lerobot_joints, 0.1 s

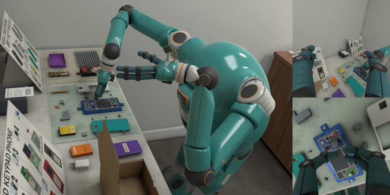R joints 85 93 -71 131 -103 72 7, 429 -309 42, 25 -4 -97, -55 -83 -11, 12, tips 0 -15 130, 12 15 131, -12 14 131. L joints 71 29 9 136 -121 87 -71, 459 61 403, 63 -78 -7, -78 -63 1, 126, tips 0 75 145, 12 -74 147, -12 -74 147. Torso joints 435. Base. Camera 876 842 846, -44 -72 -54, -88 47 10
{"right_j1.pos": 84.9, "right_j2.pos": 93.3, "right_j3.pos": -71.3, "right_j4.pos": 130.9, "right_j5.pos": -102.9, "right_j6.pos": 71.6, "right_j7.pos": 7.1, "right_grip.pos": 10, "right_thumb_x.pos": 0.0, "right_thumb_y.pos": -15.1, "right_thumb_z.pos": 129.8, "right_index_x.pos": 11.5, "right_index_y.pos": 14.7, "right_index_z.pos": 131.2, "right_middle_x.pos": -11.5, "right_middle_y.pos": 13.7, "right_middle_z.pos": 130.6, "left_j1.pos": 70.9, "left_j2.pos": 28.8, "left_j3.pos": 9.3, "left_j4.pos": 136.4, "left_j5.pos": -120.9, "left_j6.pos": 86.8, "left_j7.pos": -70.9, "left_grip.pos": 100, "left_thumb_x.pos": 0.0, "left_thumb_y.pos": 75.2, "left_thumb_z.pos": 145.4, "left_index_x.pos": 11.5, "left_index_y.pos": -74.1, "left_index_z.pos": 146.5, "left_middle_x.pos": -11.5, "left_middle_y.pos": -74.1, "left_middle_z.pos": 146.5, "t1.pos": 435.4, "forward.pos": 0.0, "left.pos": 0.0, "turn_left.pos": 0.0}

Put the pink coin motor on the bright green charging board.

{"right_j1.pos": 84.1, "right_j2.pos": 95.4, "right_j3.pos": -71.4, "right_j4.pos": 132.2, "right_j5.pos": -100.6, "right_j6.pos": 71.4, "right_j7.pos": -17.4, "right_grip.pos": 10, "right_thumb_x.pos": 0.0, "right_thumb_y.pos": -15.5, "right_thumb_z.pos": 129.8, "right_index_x.pos": 11.5, "right_index_y.pos": 14.6, "right_index_z.pos": 131.2, "right_middle_x.pos": -11.5, "right_middle_y.pos": 14.2, "right_middle_z.pos": 131.0, "left_j1.pos": 70.9, "left_j2.pos": 28.8, "left_j3.pos": 9.3, "left_j4.pos": 136.4, "left_j5.pos": -120.9, "left_j6.pos": 86.8, "left_j7.pos": -70.9, "left_grip.pos": 100, "left_thumb_x.pos": 0.0, "left_thumb_y.pos": 75.2, "left_thumb_z.pos": 145.4, "left_index_x.pos": 11.5, "left_index_y.pos": -74.1, "left_index_z.pos": 146.5, "left_middle_x.pos": -11.5, "left_middle_y.pos": -74.1, "left_middle_z.pos": 146.5, "t1.pos": 435.4, "forward.pos": 0.0, "left.pos": 0.0, "turn_left.pos": 0.0}
